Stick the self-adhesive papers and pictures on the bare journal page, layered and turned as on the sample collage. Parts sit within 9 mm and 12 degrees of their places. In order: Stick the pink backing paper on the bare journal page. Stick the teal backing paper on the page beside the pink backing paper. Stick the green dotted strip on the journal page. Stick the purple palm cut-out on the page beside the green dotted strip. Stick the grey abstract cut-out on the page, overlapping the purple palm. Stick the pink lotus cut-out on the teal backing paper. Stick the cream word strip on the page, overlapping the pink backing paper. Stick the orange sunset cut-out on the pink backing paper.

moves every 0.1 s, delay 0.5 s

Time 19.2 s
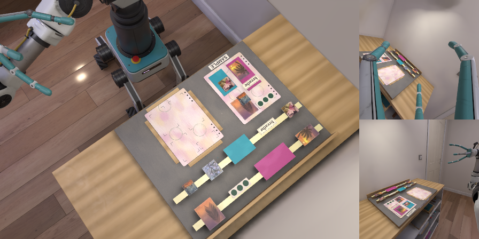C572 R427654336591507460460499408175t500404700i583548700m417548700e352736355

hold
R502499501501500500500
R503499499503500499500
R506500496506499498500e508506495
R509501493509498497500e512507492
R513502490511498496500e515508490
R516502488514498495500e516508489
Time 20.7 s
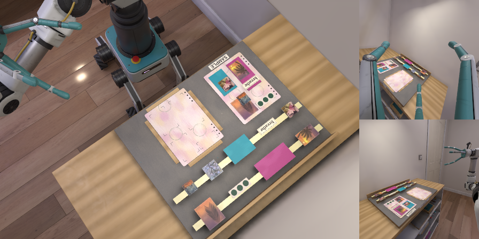C572 R436656330594509466465526410175t500404700i583548700m417548700e358737349

R564506494530497501500e539492479
R568507498530497503500e540488479
R572507503530498505500e541484479
R575509508529500508500e541481481
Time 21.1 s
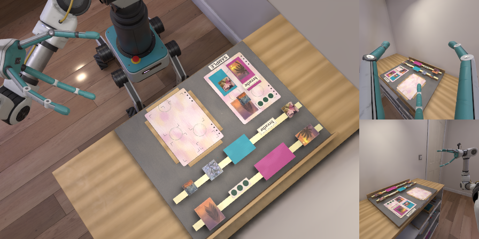C572 R449659324596513474471555421175t500404700i583548700m417548700e367736342

R577511513528502510500e541476483
R576512518526503511500e541473485
R575515520524505512500e540471487
R574518521522508514500e539468489
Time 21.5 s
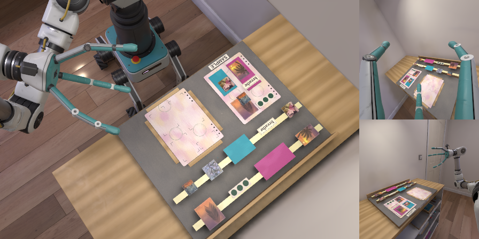C572 R471662321597521485474580445175t500404700i583548700m417548700e381732334

R571520523520510515500e537464492
R566523525517513515500e535461495
R560526523514515515500e532461498
R554528519512517514500e530459501
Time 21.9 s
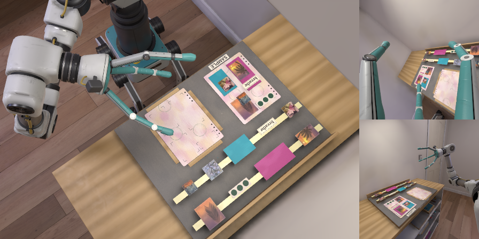C572 R498667324594535494465591476175t500404700i583548700m417548700e396723326

R548528516509518513500e528460503
R542529511507520512500e526460505
R536529506504521511500e524461507
R530527500502521510500e521461509
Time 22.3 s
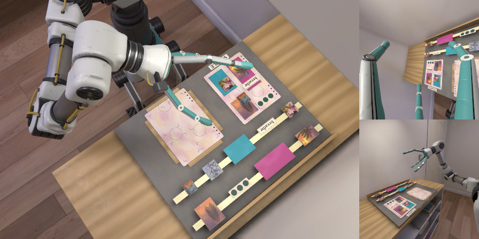C572 R523676331585552496448585504175t500404700i583548700m417548700e411709323

R523524497500521508500e518464510
R518521492498521506500e516466511
R514518489497520505500e513469511
R511514487496519503500e512470512
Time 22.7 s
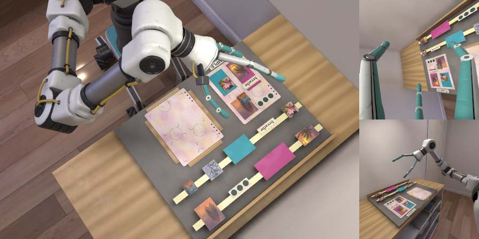C572 R541688335573567486438574528175t500404700i583548700m417548700e422694323

R507511486496518502500e511475511
R504509486496516501500e509479510
R502506486496513501500e508483509
R501504487496511500500e505485508
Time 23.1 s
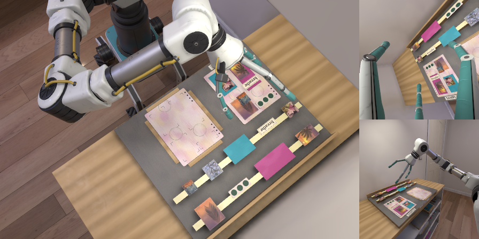C572 R549698333560574470440566545175t500404700i583548700m417548700e430680327

R500502490496509500500e504489506
R500501493497506500500e503493504
R501501496499504500500e501496502
Re500498501
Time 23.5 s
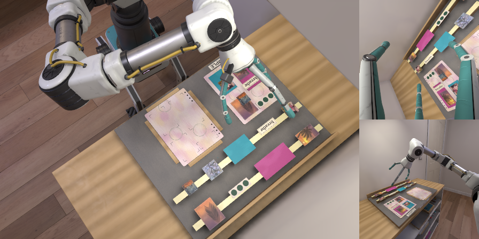C572 R551703326549574454449567554175t500404700i583548700m417548700e435669331

hold
hold
R500500500
hold
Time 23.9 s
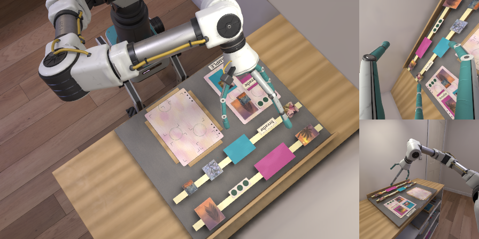C572 R551704321543572446456569557175t500404700i583548700m417548700e436664334

hold
hold
R501498502
R500497503
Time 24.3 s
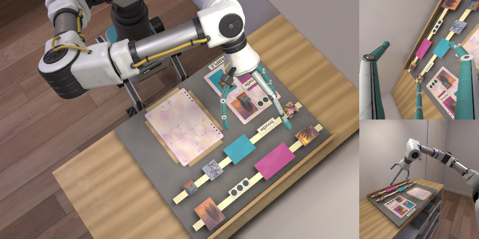C572 R551704321542572445457569558175t500404700i583548700m417548700e436663334

hold
hold
hold
R506505494t500502500i498499500m502499500
R513512486499500500500t500508500i493496500m507496500
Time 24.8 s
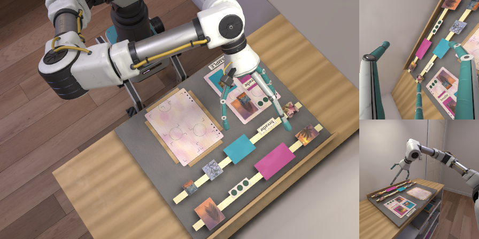C572 R551704321542572445457569558175t500404700i583548700m417548700e436663334

R520521476t500512500i490494500m510494500
R525525471t500511500i490495500m510494500
R527527468t500511500i491495500m509495500
R527528468t500509501i489494502m511494502
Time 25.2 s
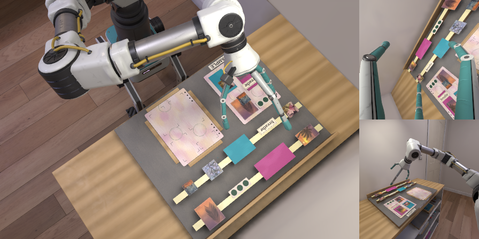C572 R551704321542572445457569558175t500404700i583548700m417548700e436663335

R527528467t500501500i500500499m500500499
R526527468t500502500i498499500m502499500
R523526472t500515501i482489501m518490501
R519524477t500500499i499499500m501500500
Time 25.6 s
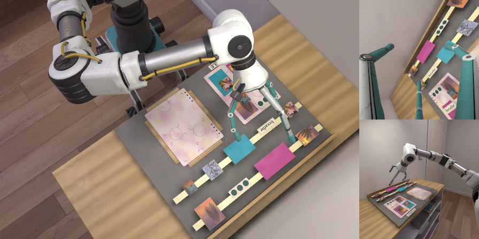C572 R559712310542572445457569558149t500419700i570541700m430540700e442669333

R514520484t500496499
R510517489m489506498
R506511495
R502507498
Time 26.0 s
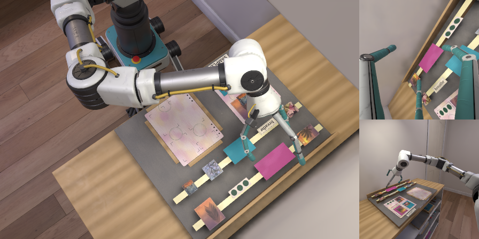C572 R567721299542572445457569558140t500423700i566538700m434538700e447675333

hold
R500500501
hold
hold
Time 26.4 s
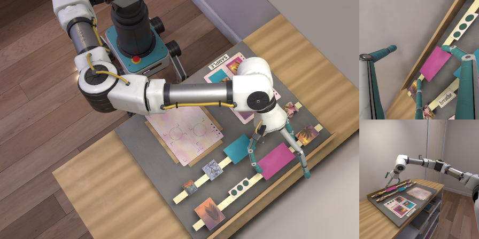C572 R572729293542572444457569557139t500423699i565538700m434538700e452680333

hold
R500503500
R500508499
R500511498
R500510499t500503500i499499499m503498500
R499506501t500509500i494497499m507496500
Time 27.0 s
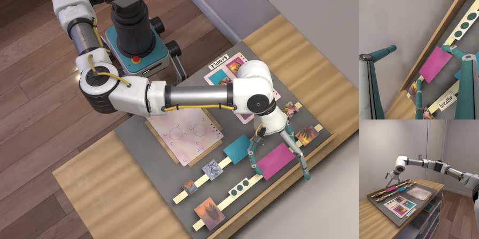C572 R572730293542572444457570557140t500423699i566538700m434538699e452682332

R499504503t500512500i490495500m511494500
R499502503t500512500i489494500m511494500
R499501503t500511500i489494500m511494500
R499501503t500502500i494498501m506498501
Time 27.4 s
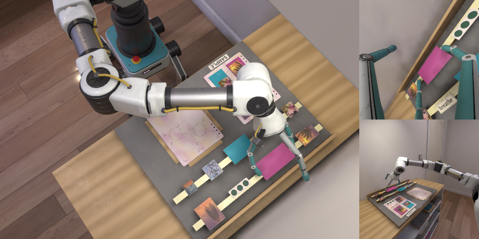C572 R572733292542572444457570557140t500423699i566538700m434538699e452683332

Rt500500501i492498501m508498501
R499500503t500498500
R499501502
R499501502
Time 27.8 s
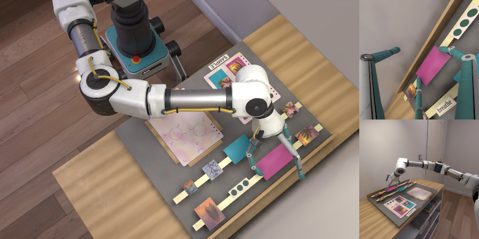C572 R572735292542572444457570557120t500436699i559533699m441533699e452684332

R500501502
hold
hold
hold
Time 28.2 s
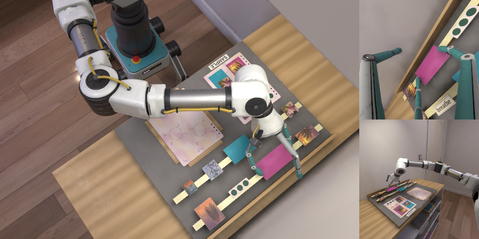C572 R571735293542572444457570557116t500439700i559530700m441530700e451684332

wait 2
R500499502
R500496502
R499488502
R497479504500502500500
R487480511499509500500
R477488518499516500500
R470496522500521500500e503484505
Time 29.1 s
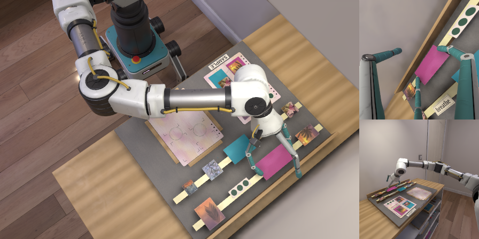C572 R571735293542572444457570557115t500439700i558529700m441529700e451684331

R467498523500523500500e504484506
R466499523500523501500
R466499524500523501500
R466499524500523501500
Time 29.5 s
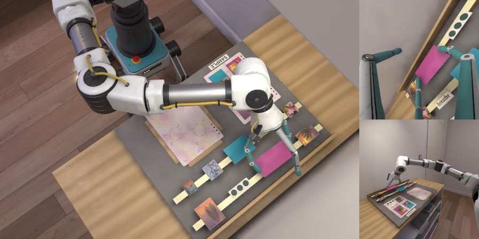C572 R568730294539572442460570560116t500439699i559530700m441530700e451681332

R466501523500524501500
R466501523500524501500
R466499523500524500500e510490509
R466499523500523500500e510482513
